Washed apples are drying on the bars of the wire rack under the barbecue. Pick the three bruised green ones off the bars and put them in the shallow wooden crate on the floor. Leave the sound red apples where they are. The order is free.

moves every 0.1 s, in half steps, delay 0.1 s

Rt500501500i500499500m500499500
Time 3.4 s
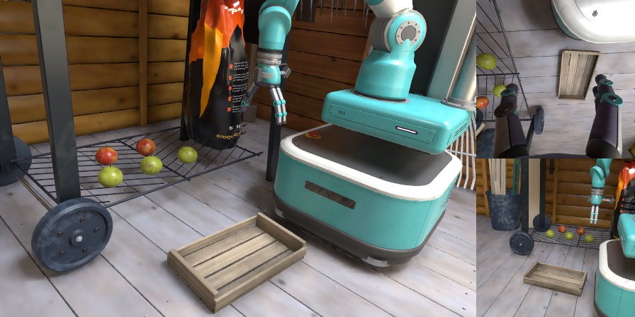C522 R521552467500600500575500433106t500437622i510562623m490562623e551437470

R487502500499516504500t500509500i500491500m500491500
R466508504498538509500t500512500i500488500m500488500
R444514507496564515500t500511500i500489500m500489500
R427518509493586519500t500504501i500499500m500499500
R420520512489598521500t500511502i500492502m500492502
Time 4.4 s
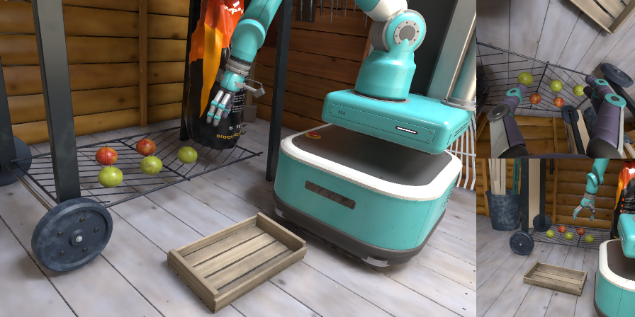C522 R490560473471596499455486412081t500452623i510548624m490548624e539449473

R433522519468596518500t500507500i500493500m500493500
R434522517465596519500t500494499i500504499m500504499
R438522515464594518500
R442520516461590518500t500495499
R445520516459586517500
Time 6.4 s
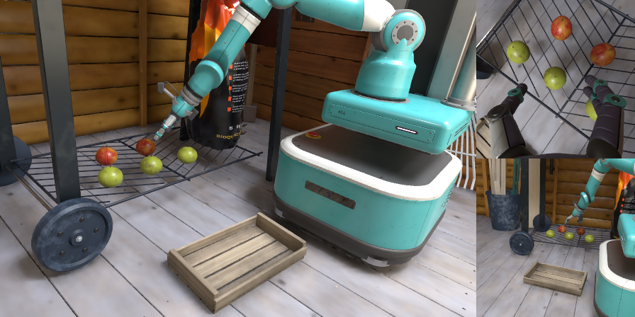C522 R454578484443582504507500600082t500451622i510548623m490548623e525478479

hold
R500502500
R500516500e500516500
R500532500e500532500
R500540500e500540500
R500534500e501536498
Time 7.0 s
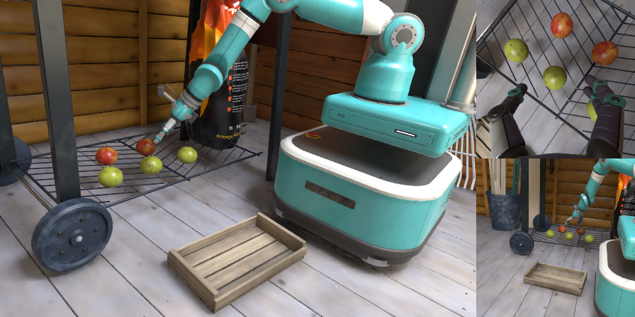C522 R454582484443582504507500600082t500451622i510548623m490548623e525484479

R500522500
hold
hold
hold
hold
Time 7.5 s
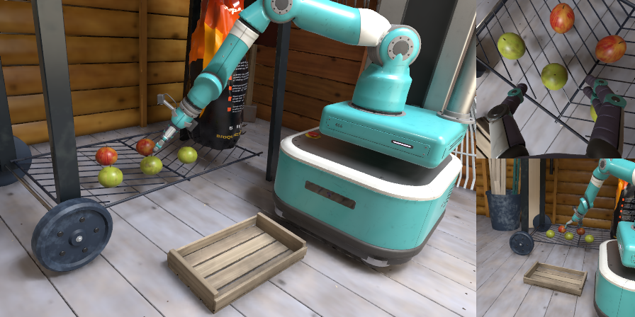C522 R454586484443582504507500600082t500451622i510548623m490548623e525486479

R494522498t500501500i500499500m500499500
R487542497t500502500
R481558498t500506501i500496501m500496501
R479558501t500504500i500496500m500496500
R479554501t500502500i500498500m500498500
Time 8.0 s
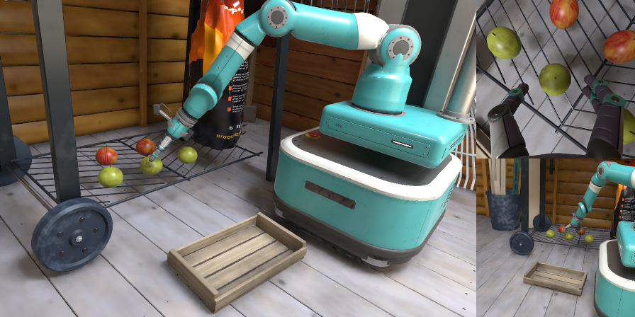C522 R450596483443582504507500600076t500455623i510545623m490545623e523498479

R479544501t500505500i500496500m500496500
R484532501t500502500
R490522500t500499500i500498500m500498500
R494512501t500503500i500495500m500495500
Rt500499500i500499500m500499500
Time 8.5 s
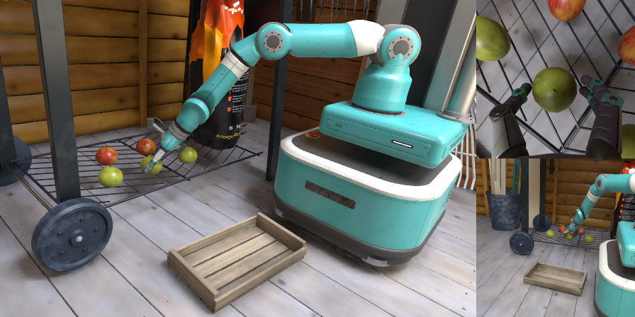C522 R447604484443582504507500600070t500457622i510541623m490541623e523509479

Rt500506500i500495500m500495500
Rt500501500i500499500m500499500
Rt500505500i500496500m500496500
Rt500504500i500495500m500495500
Rt500508500
Rt500498500i500495500m500495500
Rt500499500i500499500m500499500
Rt500504500i500495500m500495500
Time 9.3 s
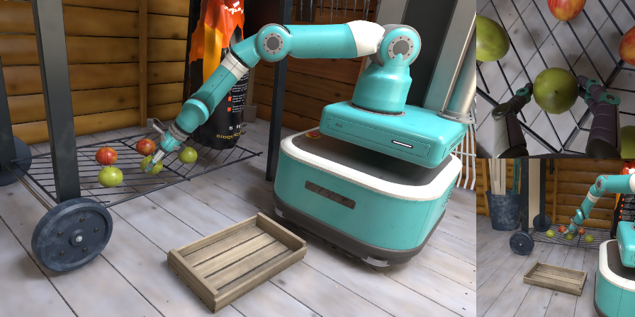C522 R446604484443582504507500600059t500462623i510535623m490535623e523509479

Rt500511499i500494499m500493499
Rt500513499i500492499m500492499
Rt500513498i500491499m500490499
Rt500513498i500490499m500490499
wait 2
R507484498
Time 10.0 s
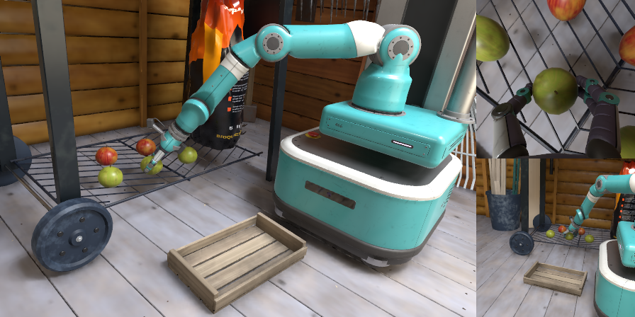C522 R446604484443582504507500600056t500464622i510534623m490534623e523509479

R518466496
R536450490500498500500
R551444479501496498500
R562450459500492497500
R568464439500488497500
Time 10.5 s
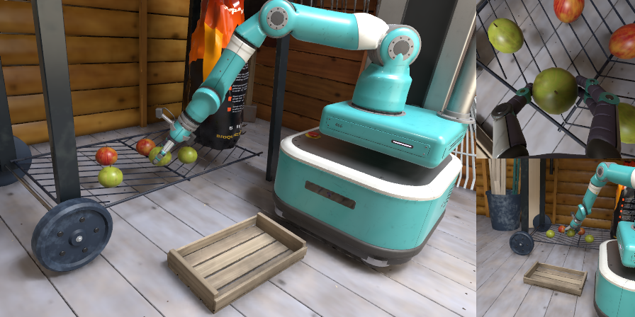C522 R456593479443582502504500600056t500464622i510534623m490534623e524490476

R568482421501484496500
R565492416501480496500
R562500414499478494500
R561502411498478496500
R563506412500478497500
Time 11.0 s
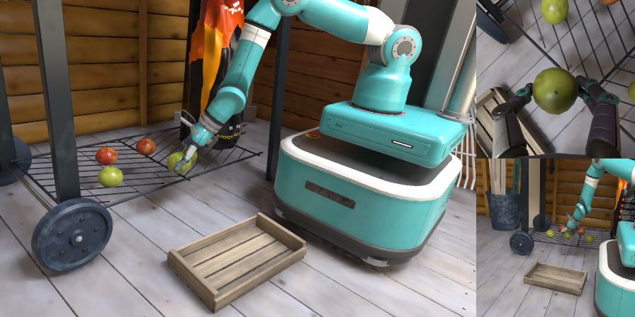C522 R473590457446584493487500599056t500464622i510534623m490534623e527481464

R563508415500478497500
R566510417501476496500
R570514420501476496500
R571518424500476497500
R573522428500476497500
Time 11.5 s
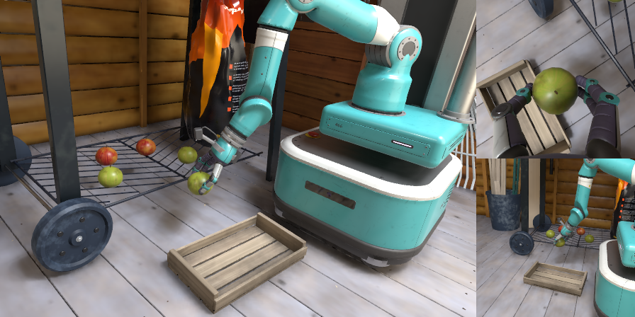C522 R490594436450585483467499594056t500464622i510534623m490534623e531481450

R575530432501474496500
R576538437501476496500
R569548447500478497500
R559556457500480497500
R539558472501486498500
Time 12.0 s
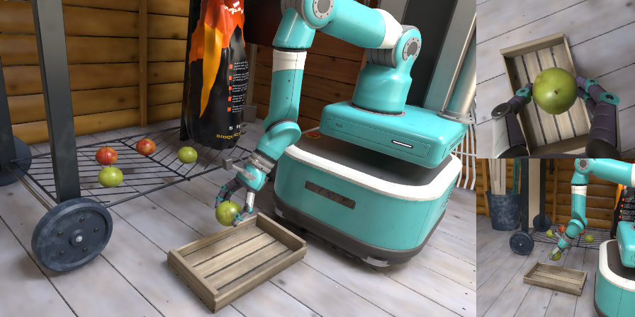C522 R508605420457587474449500586056t500464622i510534623m490534623e535490436

R521550486500494500500
R508528496
hold
hold
R499518502
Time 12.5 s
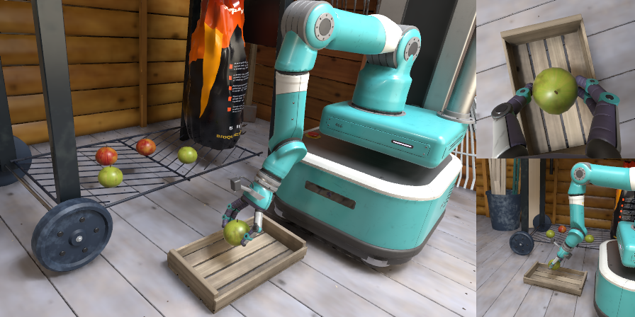C522 R511611418458587473446500584056t500464622i510534623m490534623e535496433

R500536500
R500548500
R500546500
R502542501
R502534501
